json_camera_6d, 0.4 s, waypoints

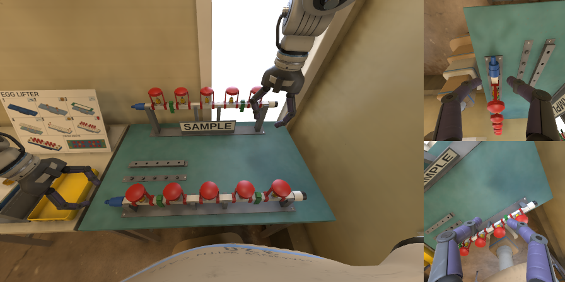R 166 -65 420, -1 68 74, 83 42 -37, 46, tips 0 -31 146, 0 31 147. L -371 155 431, 34 61 71, -2 -76 65, 46, tips 0 31 146, 0 -31 147. Base. Camera 585, 0 -66 -75
{"right": {"position": [0.166, -0.065, 0.420], "rotation": [0.560, -0.606, 0.565, 0.829, 0.416, -0.375], "gripper": 0.046, "thumb": [0.000, -0.031, 0.146], "index": [0.000, 0.031, 0.147]}, "left": {"position": [-0.371, 0.155, 0.431], "rotation": [-0.940, 0.238, 0.246, -0.020, -0.755, 0.655], "gripper": 0.046, "thumb": [0.000, 0.031, 0.146], "index": [0.000, -0.031, 0.147]}, "base": [0.000, 0.000, 0.000]}

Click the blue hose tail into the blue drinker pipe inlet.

{"right": {"position": [0.165, -0.065, 0.420], "rotation": [0.560, -0.606, 0.565, 0.829, 0.417, -0.374], "gripper": 0.046, "thumb": [0.000, -0.032, 0.145], "index": [0.000, 0.031, 0.147]}, "left": {"position": [-0.363, 0.121, 0.391], "rotation": [-0.939, 0.238, 0.247, -0.017, -0.750, 0.661], "gripper": 0.046, "thumb": [0.000, 0.031, 0.146], "index": [0.000, -0.031, 0.147]}, "base": [0.000, 0.000, 0.000]}
